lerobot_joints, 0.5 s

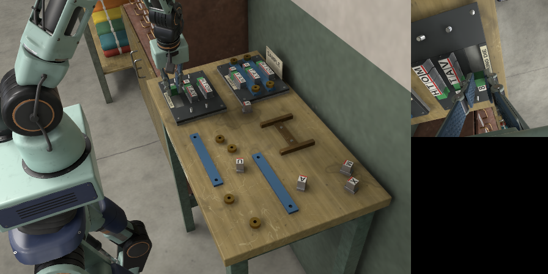R joints -4 34 34 122 -18 22 -40, 366 289 915, 0 24 -97, -100 1 1, 20. Torso joints 408. Base. Camera 182 -706 1622, 19 71 -68, 94 -34 -9
{"j1.pos": -4.2, "j2.pos": 34.5, "j3.pos": 34.3, "j4.pos": 122.0, "j5.pos": -18.4, "j6.pos": 22.0, "j7.pos": -40.5, "grip.pos": 14, "t1.pos": 408.0, "forward.pos": 0.0, "left.pos": 0.0, "turn_left.pos": 0.0}

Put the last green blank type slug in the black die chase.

{"j1.pos": -5.6, "j2.pos": 35.8, "j3.pos": 32.9, "j4.pos": 121.7, "j5.pos": -19.2, "j6.pos": 20.8, "j7.pos": -39.8, "grip.pos": 11, "t1.pos": 408.0, "forward.pos": -0.1, "left.pos": 0.1, "turn_left.pos": 0.0}
